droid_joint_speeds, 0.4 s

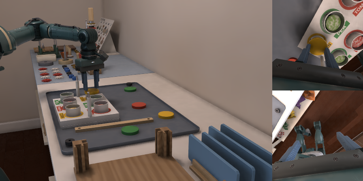R joints 121 50 -74 125 132 -109 85, 269 -175 296, -1 0 -100, 0 -100 0, 110. L joints 51 98 -52 116 95 -87 -15, 324 454 86, 0 0 -100, -57 -82 0, 42. Torso joints 255. Base. Camera 860 -734 448, -26 92 -29, 96 27 -2

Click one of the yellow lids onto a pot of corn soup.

[0.00, -0.02, -0.01, -0.01, -0.01, 0.00, 0.00, 0.00, -0.08, -0.02, -0.09, -0.02, -0.07, 0.15, -0.01, 0.62, 0.000, 0.000, 0.000, 0.000]
